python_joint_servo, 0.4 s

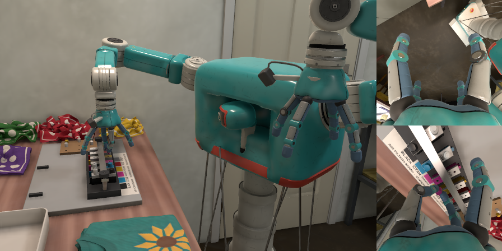R joints 86 77 -80 123 -83 79 -19, 392 -286 108, 0 0 -100, -14 -99 0, 6, tips 0 -10 122, 75 0 122, 0 10 123, -76 0 122. L joints 100 94 -61 124 -57 104 -32, 317 333 301, 1 1 -100, 0 -100 -1, 126, tips 0 73 123, 73 0 123, 0 -73 123, -73 0 123. Torso joints 379. Base. Camera 817 598 488, -62 -73 -30, -77 64 3
right.servo_j([1.496, 1.352, -1.405, 2.141, -1.452, 1.385, -0.340])
right.gripper.move(0.006)
right.move_thumb(0.000, -0.010, 0.122)
right.move_index(0.075, 0.000, 0.122)
right.move_middle(0.000, 0.010, 0.123)
right.move_ring(-0.076, 0.000, 0.122)
left.servo_j([1.750, 1.649, -1.071, 2.169, -0.991, 1.811, -0.564])
left.gripper.move(0.126)
left.move_thumb(0.000, 0.073, 0.123)
left.move_index(0.073, 0.000, 0.123)
left.move_middle(0.000, -0.073, 0.123)
left.move_ring(-0.073, 0.000, 0.123)
torso.move(0.379)
base.move(0.000, 0.000, 0.000)

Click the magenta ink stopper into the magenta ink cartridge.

right.servo_j([1.470, 1.326, -1.416, 2.137, -1.488, 1.361, -0.321])
right.gripper.move(0.000)
right.move_thumb(0.000, 0.010, 0.108)
right.move_middle(0.000, -0.019, 0.100)
